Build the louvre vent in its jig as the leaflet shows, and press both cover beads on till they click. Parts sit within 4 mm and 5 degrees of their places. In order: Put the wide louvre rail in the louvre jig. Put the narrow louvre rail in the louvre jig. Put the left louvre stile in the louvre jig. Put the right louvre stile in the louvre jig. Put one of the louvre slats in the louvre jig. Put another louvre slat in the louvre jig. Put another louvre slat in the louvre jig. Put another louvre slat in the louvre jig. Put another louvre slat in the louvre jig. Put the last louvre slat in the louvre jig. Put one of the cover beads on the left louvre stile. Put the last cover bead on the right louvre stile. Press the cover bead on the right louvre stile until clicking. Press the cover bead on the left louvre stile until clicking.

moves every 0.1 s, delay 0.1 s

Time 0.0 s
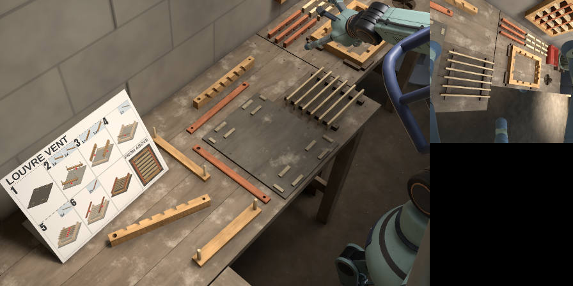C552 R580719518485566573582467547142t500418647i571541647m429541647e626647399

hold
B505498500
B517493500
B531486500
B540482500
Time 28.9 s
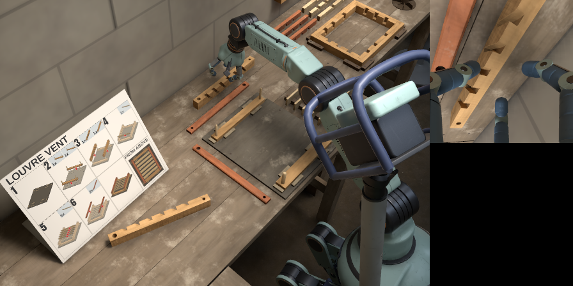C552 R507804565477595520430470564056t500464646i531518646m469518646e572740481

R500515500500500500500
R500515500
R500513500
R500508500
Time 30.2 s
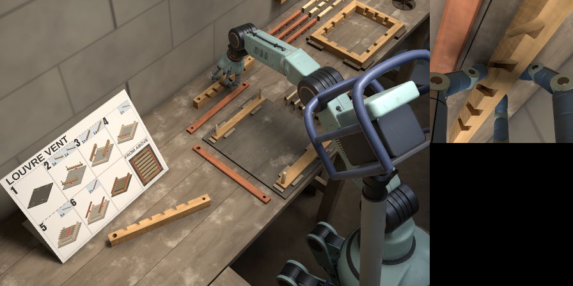C552 R507813565477595521430469564037t500473647i522513647m477513646e571741482

Rt500504497i496497497m503497497
Rt500506497i495495496m504496497
hold
R500494500t500507498i495496498m505496498
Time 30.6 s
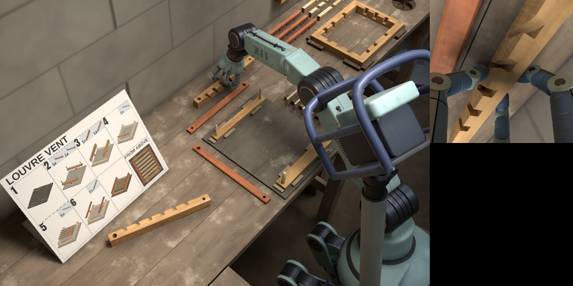C552 R507813565477595521430469564031t500475646i518512645m481512645e571741482

R500484499501498499500
R502472495503494499500t500507498
R504461489506490499500i497496499
R508458480510487499500
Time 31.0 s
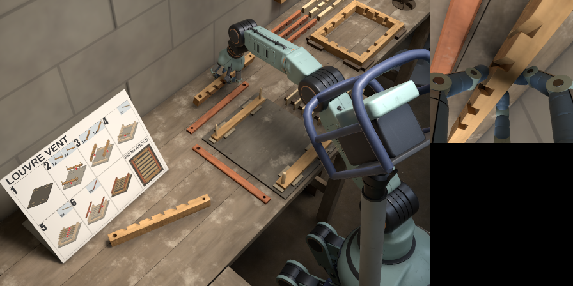C552 R507806565477595522427469560027t500475646i515512644m484511644e572739480

R513462469514484499500
R517470459514481498500
R519480454512479496500
R520489452509477494500
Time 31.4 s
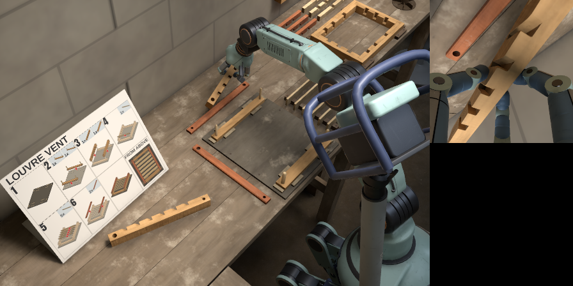C552 R512790552472590533415461534027t500475647i515511645m484511644e582719463

R520495451506476492500
R520498450505476490500
R518499451505476490500
R516500450504475490500
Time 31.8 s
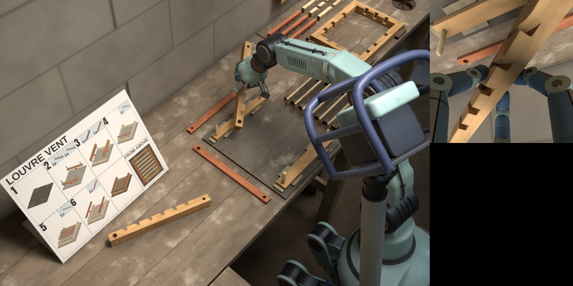C552 R521787531469589534405469497026t500475647i515511645m484511644e594708445

R515500449504475490500
R512500449501476489500
R507500451497477487500
R501500453493479484500
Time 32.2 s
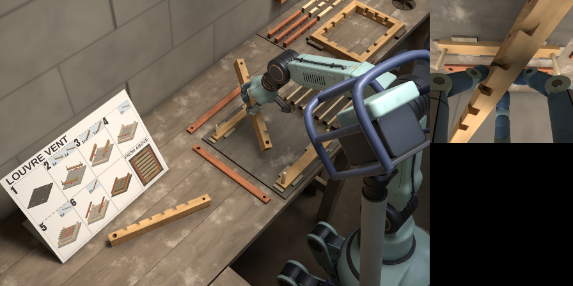C552 R528787508471591528410484460026t500475647i515511645m484511644e606703432

R496500455490481482500
R491500456489484481500
R487501456489485482500
R487504463491488487500
